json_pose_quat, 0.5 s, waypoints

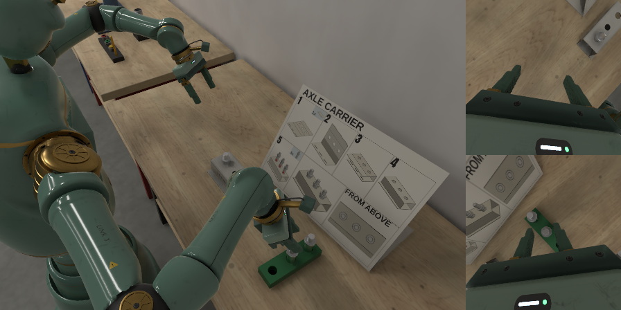R 437 -498 123, 41 -29 -86, -58 -82 0, 40. L 546 72 153, 24 -41 -88, -87 -49 -1, 86. Base. Camera 116 -740 785, 39 58 -71, 82 -57 -2
{"right": {"position": [0.437, -0.498, 0.123], "rotation": [0.080, 0.920, -0.293, 0.249], "gripper": 0.040}, "left": {"position": [0.546, 0.072, 0.153], "rotation": [0.122, 0.835, -0.492, 0.213], "gripper": 0.086}, "base": [0.000, 0.000, 0.000]}

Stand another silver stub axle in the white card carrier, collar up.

{"right": {"position": [0.437, -0.498, 0.080]}}
